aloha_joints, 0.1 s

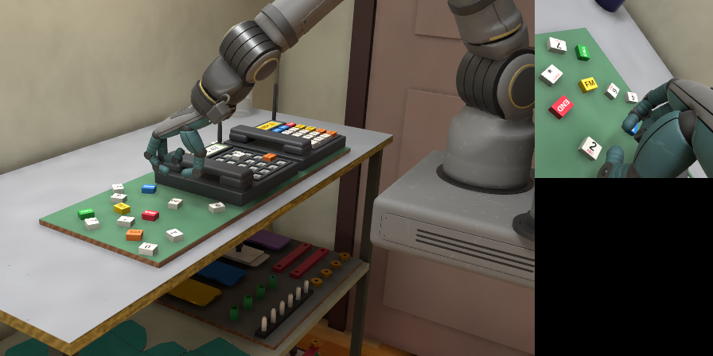R joints -55 24 -7 106 -46 27 76, 421 331 765, 0 -1 -100, 98 19 -1, 11, tips 14 23 90, 14 56 91, 6 37 62. Torso joints 384. Base. Camera -121 992 1094, 47 -80 -36, -85 -52 4
[-0.957, 0.425, -0.123, 1.857, -0.799, 0.469, 1.318, 0.14, 0.014, 0.023, 0.090, 0.014, 0.056, 0.091, 0.006, 0.037, 0.062, 0.384, 0.000, 0.000, 0.000]

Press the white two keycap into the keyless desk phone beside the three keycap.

[-0.999, 0.497, -0.175, 1.871, -0.875, 0.372, 1.406, 0.14, 0.014, 0.023, 0.090, 0.014, 0.056, 0.091, 0.005, 0.037, 0.062, 0.384, 0.000, 0.000, 0.000]
